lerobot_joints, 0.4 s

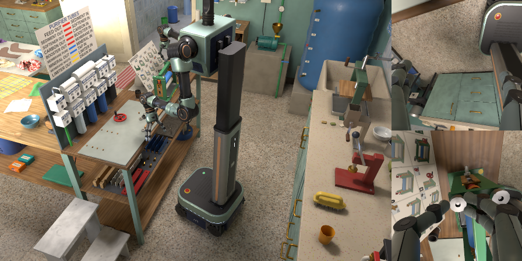R joints 50 8 48 5 -98 160, 650 -319 230, 0 0 -100, -97 -25 0, 20, tips 0 -19 145, 12 18 146, -12 18 146. L joints -20 8 109 -1 -111 90, 223 311 77, -36 17 -92, -5 -99 -16, 126, tips 0 75 145, 12 -74 147, -12 -74 147. Torso joints 934. Base. Camera -841 1397 1293, 45 -64 -62, -82 -57 -1
{"right_j1.pos": 49.9, "right_j2.pos": 8.3, "right_j3.pos": 47.7, "right_j4.pos": 5.3, "right_j5.pos": -97.6, "right_j6.pos": 160.0, "right_grip.pos": 16, "right_thumb_x.pos": 0.0, "right_thumb_y.pos": -18.8, "right_thumb_z.pos": 144.8, "right_index_x.pos": 11.5, "right_index_y.pos": 18.3, "right_index_z.pos": 146.4, "right_middle_x.pos": -11.5, "right_middle_y.pos": 17.9, "right_middle_z.pos": 146.2, "left_j1.pos": -19.7, "left_j2.pos": 8.3, "left_j3.pos": 109.3, "left_j4.pos": -1.3, "left_j5.pos": -111.1, "left_j6.pos": 89.8, "left_grip.pos": 100, "left_thumb_x.pos": 0.0, "left_thumb_y.pos": 75.1, "left_thumb_z.pos": 145.5, "left_index_x.pos": 11.5, "left_index_y.pos": -74.1, "left_index_z.pos": 146.5, "left_middle_x.pos": -11.5, "left_middle_y.pos": -74.1, "left_middle_z.pos": 146.5, "t1.pos": 934.1, "forward.pos": 0.0, "left.pos": 0.0, "turn_left.pos": 0.0}

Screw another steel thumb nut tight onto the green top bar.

{"right_j1.pos": 49.8, "right_j2.pos": 8.3, "right_j3.pos": 49.3, "right_j4.pos": 5.5, "right_j5.pos": -99.1, "right_j6.pos": 109.2, "right_grip.pos": 18, "right_thumb_x.pos": 0.0, "right_thumb_y.pos": -21.1, "right_thumb_z.pos": 145.8, "right_index_x.pos": 11.5, "right_index_y.pos": 20.5, "right_index_z.pos": 146.4, "right_middle_x.pos": -11.5, "right_middle_y.pos": 19.4, "right_middle_z.pos": 146.3, "left_j1.pos": -19.7, "left_j2.pos": 8.3, "left_j3.pos": 109.4, "left_j4.pos": -1.4, "left_j5.pos": -111.1, "left_j6.pos": 89.8, "left_grip.pos": 100, "left_thumb_x.pos": 0.0, "left_thumb_y.pos": 75.2, "left_thumb_z.pos": 145.4, "left_index_x.pos": 11.5, "left_index_y.pos": -74.1, "left_index_z.pos": 146.5, "left_middle_x.pos": -11.5, "left_middle_y.pos": -74.1, "left_middle_z.pos": 146.5, "t1.pos": 934.1, "forward.pos": 0.1, "left.pos": 0.2, "turn_left.pos": 0.0}
